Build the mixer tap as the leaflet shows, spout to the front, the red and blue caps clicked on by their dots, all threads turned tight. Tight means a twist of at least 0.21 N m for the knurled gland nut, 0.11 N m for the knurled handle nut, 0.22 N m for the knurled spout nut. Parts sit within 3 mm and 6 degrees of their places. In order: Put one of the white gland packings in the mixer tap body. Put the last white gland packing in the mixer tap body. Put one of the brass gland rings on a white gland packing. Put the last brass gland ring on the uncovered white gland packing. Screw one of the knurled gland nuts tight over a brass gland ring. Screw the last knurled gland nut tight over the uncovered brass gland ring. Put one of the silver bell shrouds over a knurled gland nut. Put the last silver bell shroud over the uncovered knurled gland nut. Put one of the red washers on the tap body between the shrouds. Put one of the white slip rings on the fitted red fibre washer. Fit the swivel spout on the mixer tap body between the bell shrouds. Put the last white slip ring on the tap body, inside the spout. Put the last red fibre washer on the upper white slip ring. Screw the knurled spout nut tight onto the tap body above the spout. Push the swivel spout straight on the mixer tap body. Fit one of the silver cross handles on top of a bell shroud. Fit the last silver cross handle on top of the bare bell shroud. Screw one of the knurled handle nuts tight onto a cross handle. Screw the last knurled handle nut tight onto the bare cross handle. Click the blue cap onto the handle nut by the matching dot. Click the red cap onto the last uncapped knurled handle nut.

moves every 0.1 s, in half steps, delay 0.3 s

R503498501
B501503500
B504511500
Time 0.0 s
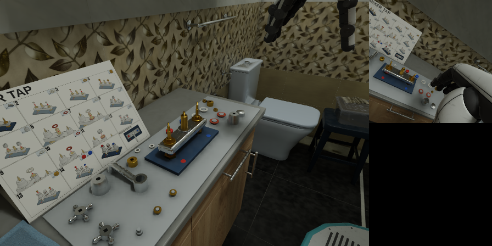C531 R567519375501600501427500569136t521485675i530648677m506649678r482650673l460647646e698459356

B507521500
B511531500
B514540500
B517549500
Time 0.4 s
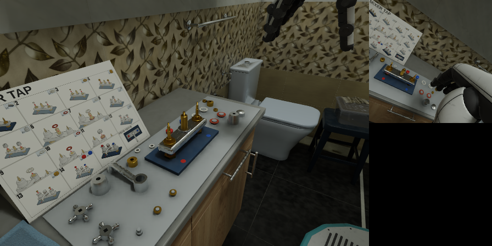C531 R563519373500600500427500569136t521484675i530648677m506649678r482650673l460647646e694459354

B519555500
B520559500
B521561500
B521562501
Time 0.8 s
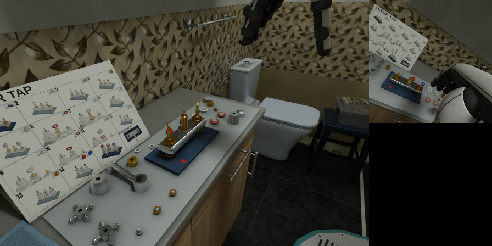C531 R543519363501600500427500569136t521484675i530648677m506649678r482650673l460647646e674459344

B522562501
B520558500
B519554500
B517549500
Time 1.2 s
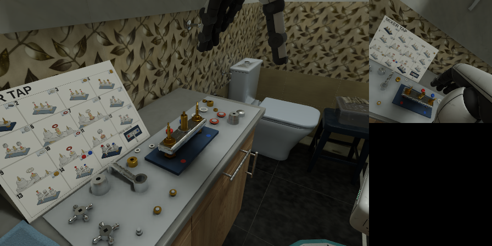C531 R517519349501600501427500569136t521484675i530648677m506649678r482650673l460647646e648459331

B514540500
B511531500
B507521500
B504511500
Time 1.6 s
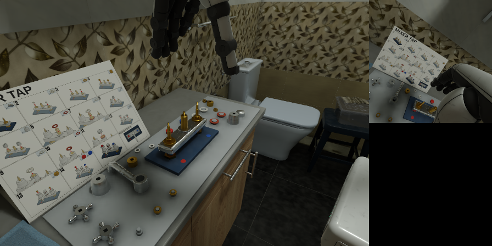C531 R499519340501600501427500569136t521484675i530648677m506649678r482650673l460647646e632459322

hold
hold
hold
hold
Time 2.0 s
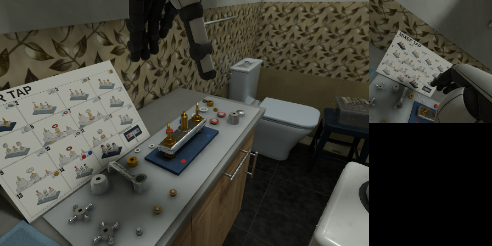C531 R492519336501600501427500569136t521484675i530648677m506649678r482650673l460647646e623459317

R500500500
hold
hold
hold
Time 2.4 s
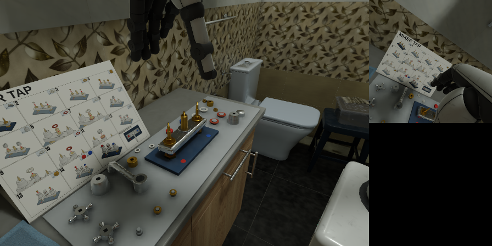C531 R492519336501600501427500569136t521484675i530648677m506649678r482650673l460647646e623459317

Ri498500500m500488500r500497501
Ri496500500m500457491r500465500l501486506
Ri493500499m501426462r501423476l505444506
Ri494500499m503432441r503419439l510414476
Rm505462442r503450431l508430440
Rm502489467r502485454l504468439
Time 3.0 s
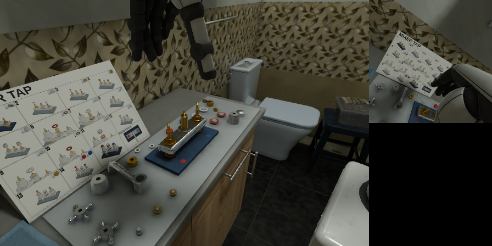C531 R492519336501600501427500569118t521485675i525648677m504600665r482606670l462624654e623459317

Rl501497468
Rm500500496l501501492
Rr501500497l501500497
Rr501500497l501500497
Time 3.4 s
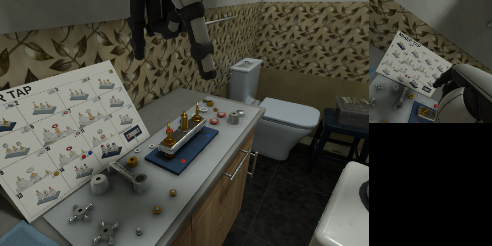C531 R492519336501600501427500569100t521484675i522648676m509562607r485556600l469554590e623459317

Rr500500497
R501502502500502500500t500503501i499489502r500501497l500501497
R496514509501514502500t500509501i499484502
R488530520499528503500t500511501i500483501r500501498
R481546532499532503500t500511500i500487500
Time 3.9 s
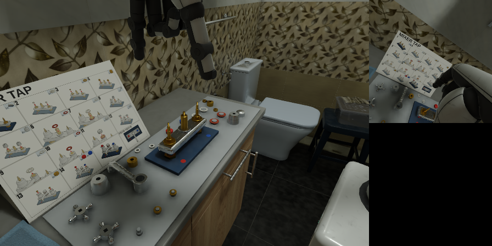C531 R492519336501600501428500569098t521485675i522645677m509562605r486556596l470555586e623459318

R475558542499530503500t500512500i500488500
R471566549501532502500t500513500i500487500
R468572552501532502500t500513500i500487497
R467574553502532504500t500512500i500487490
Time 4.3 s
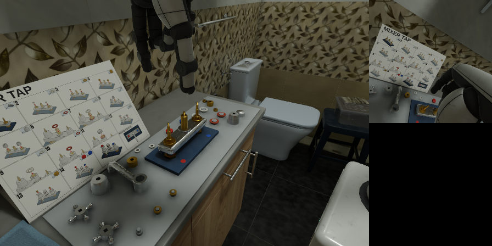C531 R487529343499600500445500583072t522500676i521624678m509562605r486557594l470555585e615458317

R468572552502532504500t500511500i502488482
R468572550500530504500t500510497i502489483
R468574550502530504500t500510491i502490490
R468574550502532504500t501511482i501497496
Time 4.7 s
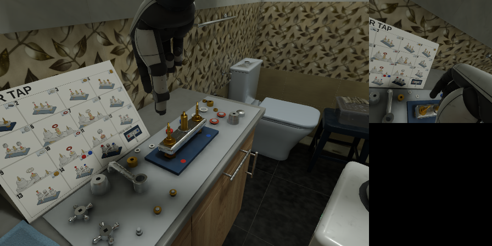C531 R481543353498600500464499593050t522514677i521607670m509562605r486557594l470555585e603459318

R466574551503532505500t501509481i500497499
R466574551503532505500t501510488i500497500
R467574549502532504500t500503500i500499500
R469576550500532504500t500505502i501493498m500500498r500500498l500500498
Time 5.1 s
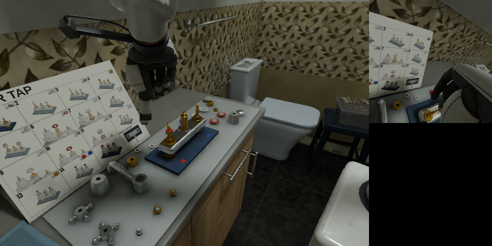C531 R472562365496600501490499600028t523531659i524597656m509562605r486557594l470555585e581464321

R469574550500530504500t500498498i500498500m500499500r499500500l501500500
R471574549502530504500t501501496m500500501r500500501
R470576547502532504500r500500501l500500501
R474570541500530504500t500503499i500499499
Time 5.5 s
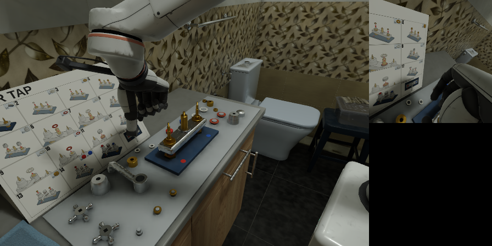C531 R464579376494600502515499599020t523536657i524592656m509562604r486557593l470555584e563474326

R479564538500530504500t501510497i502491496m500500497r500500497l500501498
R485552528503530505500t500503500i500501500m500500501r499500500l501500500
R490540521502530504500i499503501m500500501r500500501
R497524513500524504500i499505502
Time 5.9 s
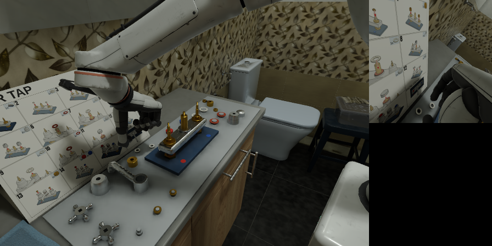C531 R458595385493600503538500592016t524539654i525591655m509562605r486557593l470556584e547488331

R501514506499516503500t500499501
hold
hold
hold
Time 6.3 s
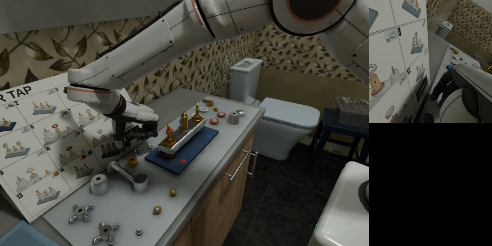C531 R456602389492599505555500584017t524539654i524594656m509562606r486557594l470555585e541497334

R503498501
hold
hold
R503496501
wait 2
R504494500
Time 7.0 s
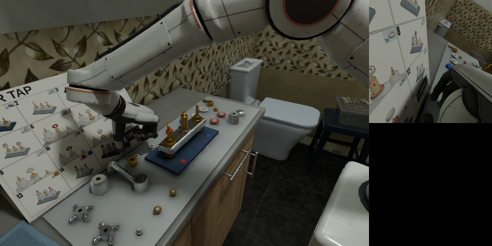C531 R456602389492600505555500584017t524539655i524594656m509562606r486557594l470555585e541497334

R504484500
R503474501
R503468501
R503468501
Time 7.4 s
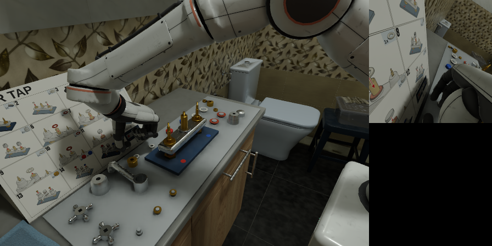C531 R456601389492599505555500584017t524539655i524594656m509562606r486557594l470555585e541496334

R503470501
R504470498500504500500
R505472493500518500500
R508476485498530501500
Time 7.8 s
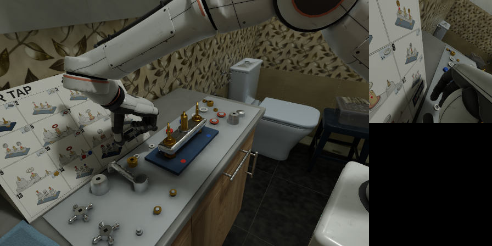C531 R456594389491599505555500584017t524539655i524594656m509562606r486557594l470555585e543494333

R510484479498536501500
R513486477498538501500
R513486477498538501500
R515486477496538500500
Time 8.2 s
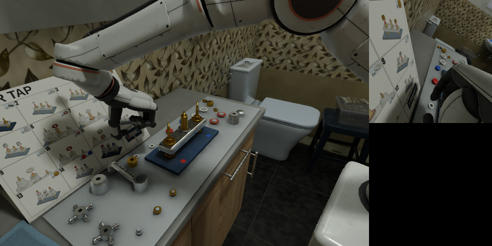C531 R457589386492599507570501571017t524539655i524594656m509562606r486557594l470555585e541497333

R515486477496540500500
R516488478497538499500
R516488478497538499500
R516488478496538500500
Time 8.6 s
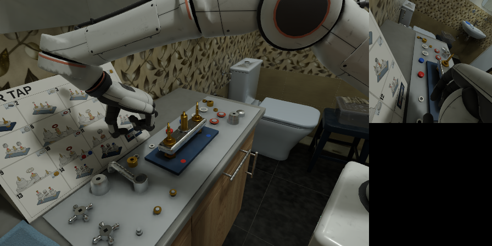C531 R460586381493599508588503548017t524539655i524594656m509562606r486557594l470555585e538502334

R516486478496538502500
R518486477496540502500
R518486477496540500500
R518488477497538499500
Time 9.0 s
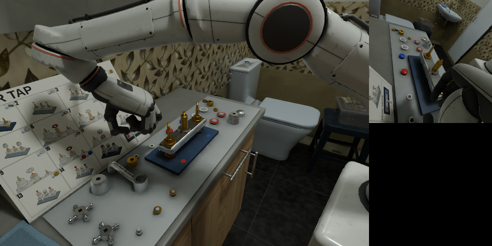C531 R462583377494600508597504525017t524539655i524594656m509562606r486557594l470555585e536506335

R519488479497538499500
R521486480496538500500
R521488480496538500500
R521490480496538502500
